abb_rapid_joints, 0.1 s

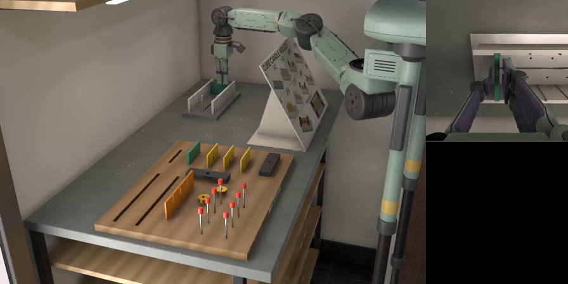R joints 42 114 -114 47 -57 90 168, 859 -230 82, 1 0 -100, -20 98 0, 16. Torso joints 617. Base. Camera -134 1395 690, 49 -76 -42, -85 -53 -3
MoveAbsJ [41.8,113.7,-114.0,46.7,-56.8,89.9,168.5], vmax, fine, tool0;
g_MoveTo 16.3;
Set_torso [617.2];
Set_base [0.0,0.0,0.0];

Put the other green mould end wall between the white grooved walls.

MoveAbsJ [40.5,114.8,-113.6,43.5,-56.4,92.9,167.2], vmax, fine, tool0;
Set_base [-0.1,0.1,0.0];
